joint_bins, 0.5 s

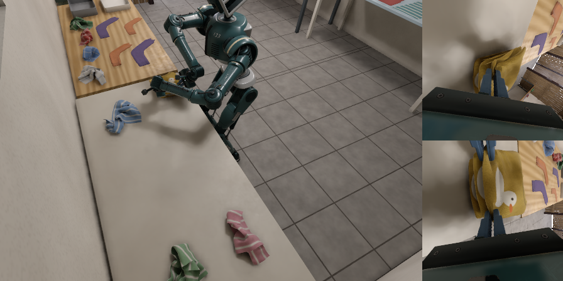R joints 108 -24 -116 86 -81 101 -92, 355 46 924, 32 -61 -73, 12 -73 67, 6. L joints 72 36 -75 87 112 -71 -147, 474 48 925, -19 -65 -74, -10 -73 67, 7. Torso joints 368. Base. Camera 715 1239 1879, -28 -58 -77, -91 42 1

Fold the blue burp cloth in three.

126 127 129 125 127 130 128 55 127 129 128 128 128 128 127 60 128 128 128 128
